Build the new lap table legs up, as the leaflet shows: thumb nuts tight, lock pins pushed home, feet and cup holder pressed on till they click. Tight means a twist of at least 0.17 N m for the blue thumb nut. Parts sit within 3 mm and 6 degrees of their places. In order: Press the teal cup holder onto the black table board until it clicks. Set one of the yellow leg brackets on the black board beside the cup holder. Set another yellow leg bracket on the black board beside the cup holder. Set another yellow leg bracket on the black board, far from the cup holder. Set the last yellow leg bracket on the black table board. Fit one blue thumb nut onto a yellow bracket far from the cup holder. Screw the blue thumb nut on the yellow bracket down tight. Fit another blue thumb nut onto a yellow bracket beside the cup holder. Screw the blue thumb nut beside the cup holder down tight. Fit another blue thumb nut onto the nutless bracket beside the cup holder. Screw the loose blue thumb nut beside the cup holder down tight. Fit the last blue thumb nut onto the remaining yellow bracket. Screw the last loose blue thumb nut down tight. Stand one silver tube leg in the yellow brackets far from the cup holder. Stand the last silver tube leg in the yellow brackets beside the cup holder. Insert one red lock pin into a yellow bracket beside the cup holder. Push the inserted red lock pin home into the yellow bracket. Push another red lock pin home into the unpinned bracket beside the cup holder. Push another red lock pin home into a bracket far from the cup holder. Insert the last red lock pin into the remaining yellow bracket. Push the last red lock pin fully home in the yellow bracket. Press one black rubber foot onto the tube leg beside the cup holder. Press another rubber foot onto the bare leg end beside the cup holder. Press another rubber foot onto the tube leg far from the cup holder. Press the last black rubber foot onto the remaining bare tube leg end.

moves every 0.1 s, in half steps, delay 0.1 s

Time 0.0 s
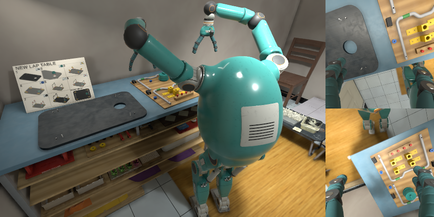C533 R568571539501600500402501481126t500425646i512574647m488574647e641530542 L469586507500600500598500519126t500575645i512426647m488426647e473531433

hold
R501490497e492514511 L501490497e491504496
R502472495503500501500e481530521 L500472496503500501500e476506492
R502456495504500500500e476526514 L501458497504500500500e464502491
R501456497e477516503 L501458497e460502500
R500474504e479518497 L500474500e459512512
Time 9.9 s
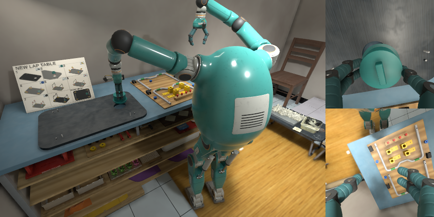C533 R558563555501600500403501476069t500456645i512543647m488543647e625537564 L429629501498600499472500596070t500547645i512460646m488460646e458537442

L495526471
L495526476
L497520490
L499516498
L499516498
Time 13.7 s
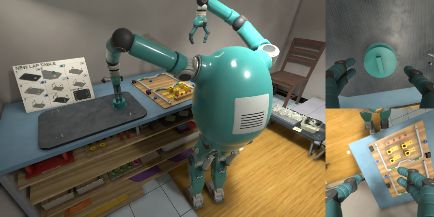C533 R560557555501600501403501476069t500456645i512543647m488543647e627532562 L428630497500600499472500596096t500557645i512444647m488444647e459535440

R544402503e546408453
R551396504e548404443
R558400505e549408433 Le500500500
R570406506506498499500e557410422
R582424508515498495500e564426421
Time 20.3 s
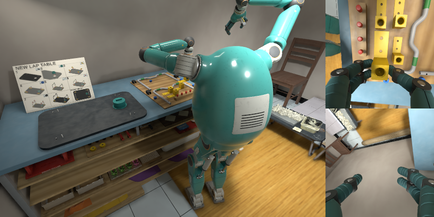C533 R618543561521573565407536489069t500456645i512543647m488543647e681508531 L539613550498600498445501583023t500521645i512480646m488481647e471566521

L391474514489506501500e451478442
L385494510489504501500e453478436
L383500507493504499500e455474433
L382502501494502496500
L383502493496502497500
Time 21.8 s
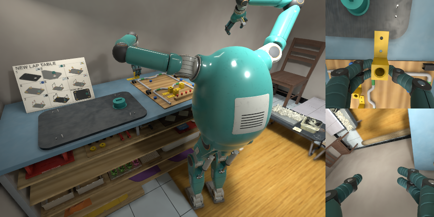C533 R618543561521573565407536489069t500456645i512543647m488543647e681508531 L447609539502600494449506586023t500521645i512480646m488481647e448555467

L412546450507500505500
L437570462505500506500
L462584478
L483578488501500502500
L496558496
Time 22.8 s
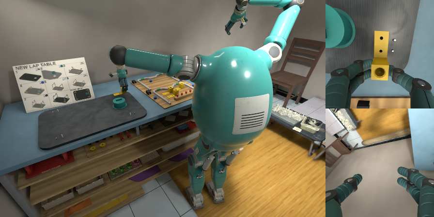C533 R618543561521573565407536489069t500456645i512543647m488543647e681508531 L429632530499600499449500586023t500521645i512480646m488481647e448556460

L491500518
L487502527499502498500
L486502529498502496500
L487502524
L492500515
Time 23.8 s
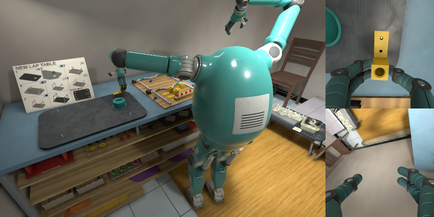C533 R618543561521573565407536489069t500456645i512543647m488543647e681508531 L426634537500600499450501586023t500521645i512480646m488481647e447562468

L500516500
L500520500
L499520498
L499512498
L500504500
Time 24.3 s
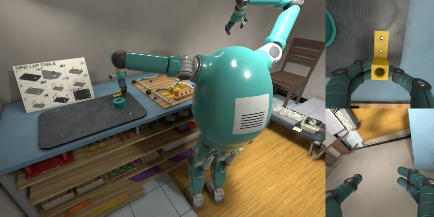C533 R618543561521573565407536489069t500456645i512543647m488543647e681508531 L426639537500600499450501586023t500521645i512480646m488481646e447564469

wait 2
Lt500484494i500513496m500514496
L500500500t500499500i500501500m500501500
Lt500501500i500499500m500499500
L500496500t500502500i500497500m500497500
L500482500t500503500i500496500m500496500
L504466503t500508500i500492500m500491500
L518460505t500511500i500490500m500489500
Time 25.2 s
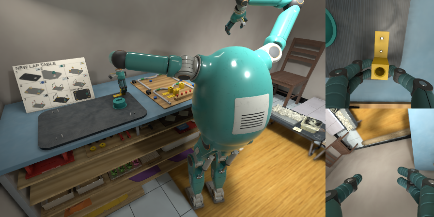C533 R618543561521573565407536489069t500456645i512543647m488543647e681508531 L426636537500600499450501586031t500525645i512477647m488477647e447562468

L538466508t500508500
L570476519e503482501
L597486525500498500500
L613492529i500499500
L615494530
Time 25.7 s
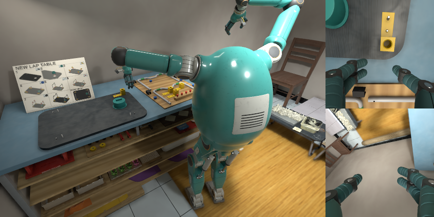C533 R618543561521573565407536489069t500456645i512543647m488543647e680508531 L444629541500600499449501586049t500534645i512468647m488467647e448559469

L615496530501498497500
L617498529
L617498529500498500500
L617498529500496500500
L617496529e516516568
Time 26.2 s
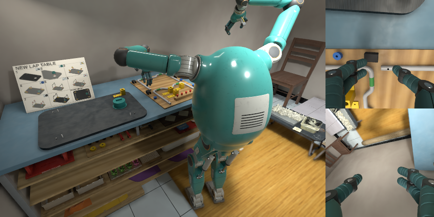C533 R618543561521573565407536489069t500456645i512543647m488543647e680508531 L475628549499600499447500585050t500534645i512467647m488467647e449564482

L616496527
L616498527500498500500
L616502527
L617496529502498499500
L616496527
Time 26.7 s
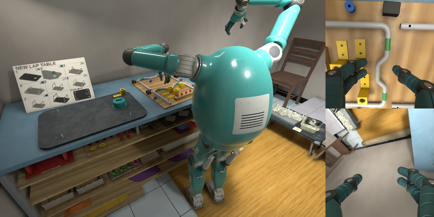C533 R618543562521573565407536489069t500456645i512543647m488543647e681508530 L507628556499600500446500584050t500534645i512467647m488467647e458570504

L614500526500498500500
L609504526
L587510522
L558516514
L530512505
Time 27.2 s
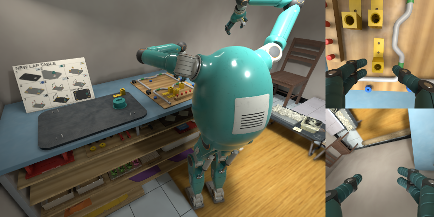C533 R618543562521573565407536489069t500456645i512543647m488543647e681508530 L533628562499600500445499583050t500534645i512467647m488467647e472574521

hold
hold
hold
L496514500500498500500t500496500i500504500m500505500
L491528500t500495500i500505500m500506500
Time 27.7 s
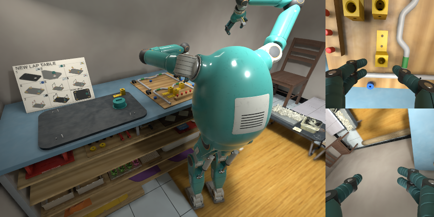C533 R618543561521573565407536489069t500456645i512543647m488543647e681508530 L537630563499600500445499583050t500534645i512467647m488467647e474575524

L491536500t500495500e493512495
L494536501t500495500i500505500m500506500
L498530501t500495500i500505500m500506500
L500522500t500495500i500505500m500506500
Lt500495500i500505500m500506500
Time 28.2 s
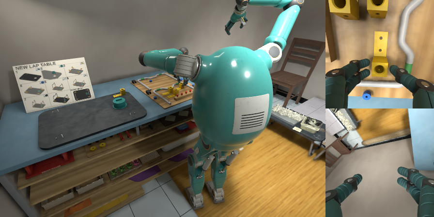C533 R618543561521573565407536489069t500456645i512543647m488543647e681508531 L535639563499600500444499583034t500526645i512475647m488475647e473579523

L500504500t500495500i500505500m500506500
Lt500495500i500505500m500506500
Lt500500499i500505500m500501499
Lt500488496i500508497m500510496
L500500500t500476489i500517493m500519492
Lt500467483i500523490m500526489
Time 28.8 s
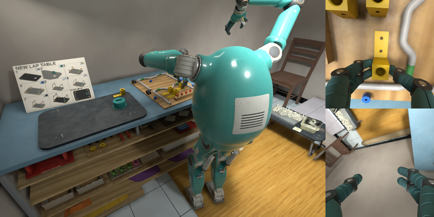C533 R618543561521573565407536489069t500456645i512543647m488543647e681508531 L535640563499600500444499583025t500523645i512480647m488480646e473580523

Li500523490
L500496500t500469484
L500482500t500470485
L500466500499502498500
L500450500499512498500
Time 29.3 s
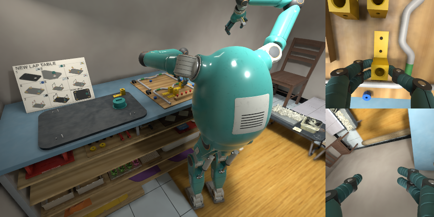C533 R618543561521573565407536489069t500456645i512543647m488543647e681508531 L535636563500600500444500583023t500521644i512480646m488480646e473578523

L501440497500526500500
L510438488500544500500
L520446472500558500500
L531462458500562500500
L535478449500556500500
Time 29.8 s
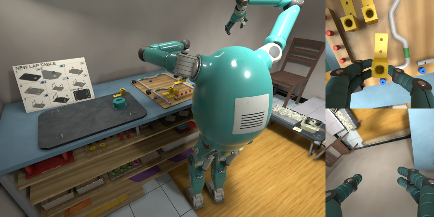C533 R618543561521573565407536489069t500456645i512543647m488543647e681508531 L539622557499600500484500599023t500521644i512480646m488480646e473570523

L531490454500542500500
L523498466500526500500
L513500482499512498500
L504500496499504498500
hold
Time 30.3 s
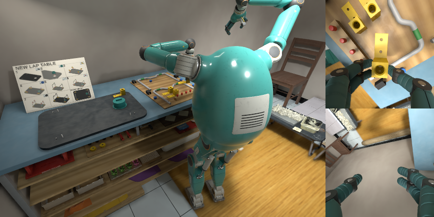C533 R618543561521573565407536489069t500456645i512543647m488543647e681508531 L544621550500600501507500600023t500521644i512480646m488480646e475570524

L498500501
B500500501
B499504507
B498511518
B496519531
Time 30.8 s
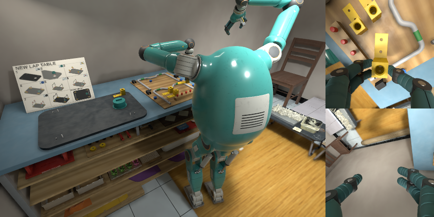C533 R615543562519574565407535487069t500456645i512543647m488543647e677508532 L541621548500600500504500600023t500521644i512480646m488480646e471570521

B495525542
B494529550
B494531553
B494531552
B494528548
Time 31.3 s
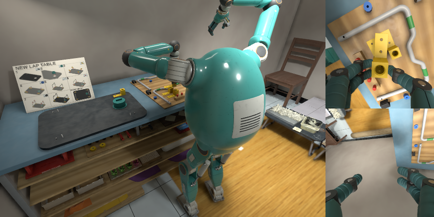C533 R582543557507573567411536470069t500456645i512543647m488543647e649508540 L512621530500600500486500599023t500521644i512480646m488480646e449570491

B495523540
B497518530
B498510518
Li500524489 B500504508
B501505510
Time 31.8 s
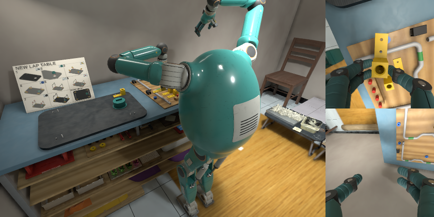C533 R565543552500573568415536462069t500456645i512543647m488543647e634508542 L498621518500600500476500597023t500521644i512480646m488480646e440570473

B502513522
B502521536
L491502496500500500500 B503527546
L496500496 B504531552
B504532554
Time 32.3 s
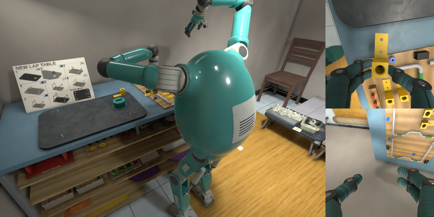C533 R541543546491573567421536450069t500456645i512543647m488543647e611508546 L479621503499600500463500593023t500521644i512480646m488480646e428570451

B503531552
B502527547
B502522538
B502515526
B501507513
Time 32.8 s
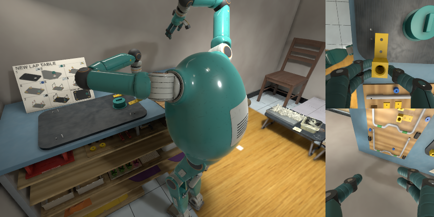C533 R514543534480573565430536438069t500456645i512543647m488543647e583508545 L460621482500600500448500586023t500521644i512480646m488480646e418570422

hold
hold
hold
hold
hold
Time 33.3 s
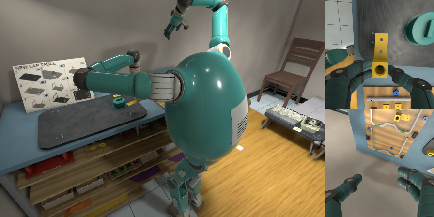C533 R514543534480573565430536438069t500456645i512543647m488543647e583508545 L460621482499600500448500585023t500521644i512480646m488480646e418570422

hold
hold
L499526498
L497552495
L497560495
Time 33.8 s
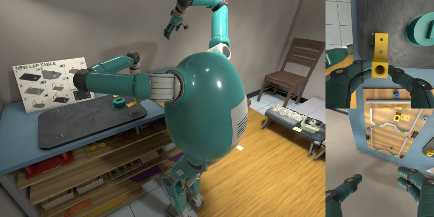C533 R514543534480573565430536438069t500456645i512543647m488543647e583508545 L460626482500600500448500585023t500521644i512480646m488480646e418574421

L498550496
L499530498
L499510498501500502500
hold
L500500500
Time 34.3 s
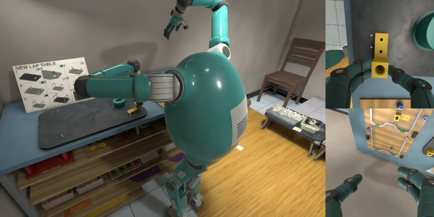C533 R514543534480573565430536438069t500456645i512543647m488543647e583508545 L459633481499600500448499585023t500521644i512480646m488480646e418578420

L502500499498500501500
L509498487492502506500
L513494473487502513500
L513494476488500512500
L509498482492500506500
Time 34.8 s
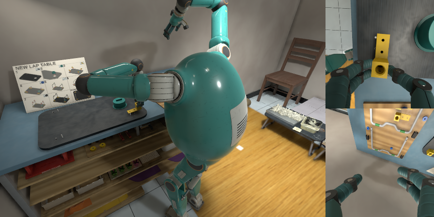C533 R514543535480573565430536438069t500456645i512543647m488543647e583508545 L461633477491599494449501586023t500521644i512480646m488480647e419576423

L506502490
L504506494
L503508496497498499500t500471486i500524489m500526489
L501510497
L501516497
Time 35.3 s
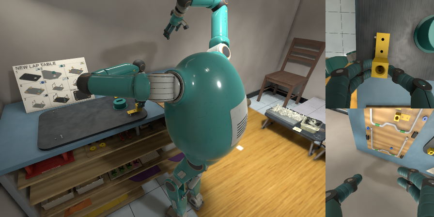C533 R514543534480573565430536438069t500456645i512543647m488543647e583508545 L462634476490599492449502586023t500521644i512481646m488480647e419577424

L501520497
L501522497
L501522497
L502518495
hold
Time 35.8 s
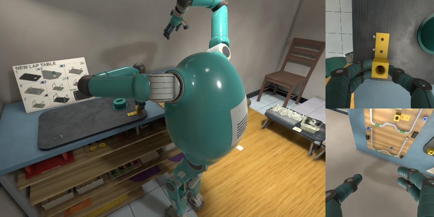C533 R514543534480573565430536438069t500456645i512543647m488543647e583508545 L461638477490599492449502586023t500521644i512481646m488481646e419579424

hold
L503496496
L503482496
L497474504
L492474511
L485480523
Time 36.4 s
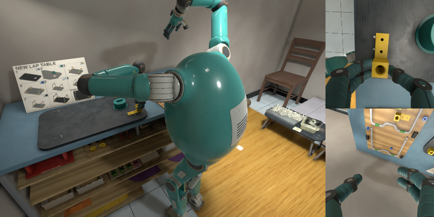C533 R514543534480573565430536438069t500456645i512543647m488543647e583508545 L461634477491599492449502586023t500521644i512481646m488481646e419576425

L481488529
L487494520
hold
hold
hold
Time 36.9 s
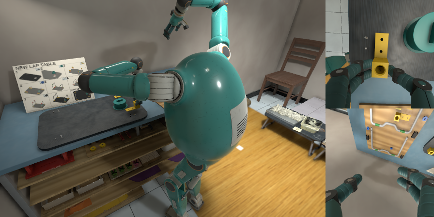C533 R514543534480573565430536438069t500456645i512543647m488543647e583508545 L458632481491599491449503586023t500521644i512481646m488481646e419575426

L510500484
L517500467500502500500
L519500462
L519500466500502500500
L513500476
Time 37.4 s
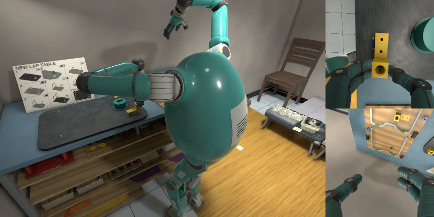C533 R514543534480573565430536438069t500456645i512543647m488543647e583508545 L462632475491599492450502586023t500521644i512481646m488481646e418576423

L506500486
L504502494
L502506499
L500510500
L500512500
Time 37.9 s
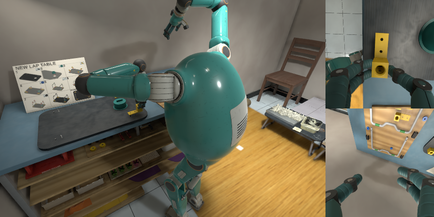C533 R514543534480573565430536438069t500456645i512543647m488543647e583508545 L463633472491599492450502587023t500521644i512481646m488481646e418576422

L500514500
L500516500
L500520500
L500520500
L500512500
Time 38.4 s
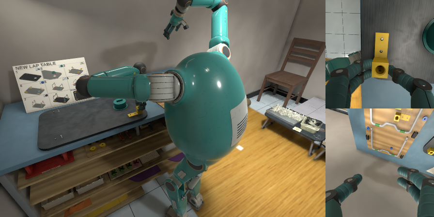C533 R514543534480573565430536438069t500456645i512543647m488543647e583508545 L463637472491599492450503587023t500521644i512481646m488481646e418579422

L502504499
hold
hold
L502488499
L501476502
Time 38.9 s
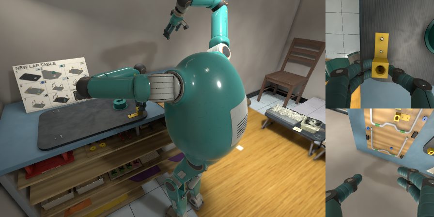C533 R513543534480573565430536438069t500456645i512543647m488543647e582508545 L463637472491599492450502587023t500521644i512481646m488481646e418579422

L497470508
L492474515
L484480526
L481488529e501484511
L487494520
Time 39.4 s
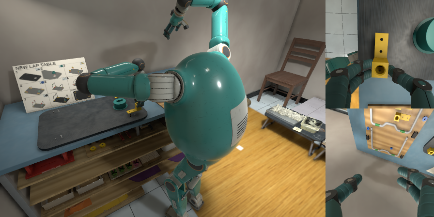C533 R514543534480573565430536438069t500456645i512543647m488543647e582508545 L460631477491599492450503587023t500521644i512481646m488481646e419575424

hold
hold
hold
L503500496
L504502491
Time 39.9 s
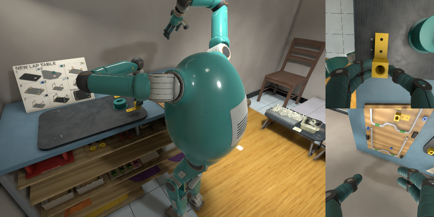C533 R514543534480573565430536438069t500456645i512543647m488543647e582508545 L460631478491599492450502587023t500521644i512481646m488481646e419574424

L511504481501502502500
L515504472
L513502476
L508502485
L504504494
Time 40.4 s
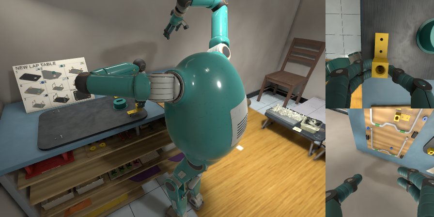C533 R514543534480573565430536438069t500456645i512543647m488543647e582508545 L463632472490599492451501587023t500521644i512481646m488481646e418575422

L502506499
L501508502
L500510500
L500514500
L500518500
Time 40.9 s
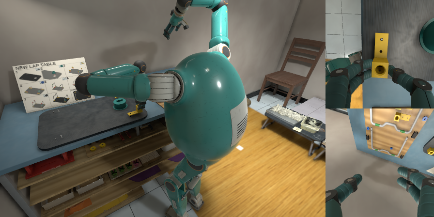C533 R514543534480573565430536438069t500456645i512543647m488543647e582508545 L463634472490599492451502587023t500521644i512481646m488481646e418576422

L500520500
L500520500
L500512500
hold
hold
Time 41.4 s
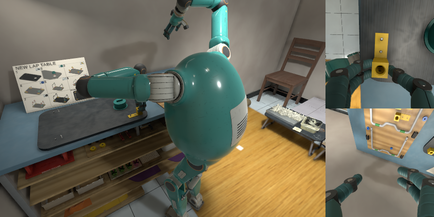C533 R514543534480573565430536438069t500456645i512543647m488543647e582508545 L463638472490599492451502587023t500521644i512481646m488481646e418579422

L500488500
L498476501
L495470507
L491474513
L486482525
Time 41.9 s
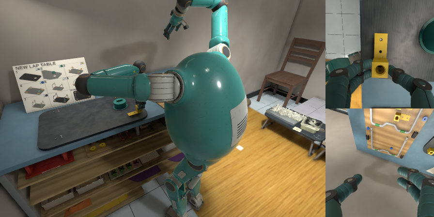C533 R514543534480573565430536438069t500456645i512543647m488543647e582508545 L462633473490599492451502587023t500521644i512480646m488481646e418576422

L481488529
L487494520
hold
hold
hold
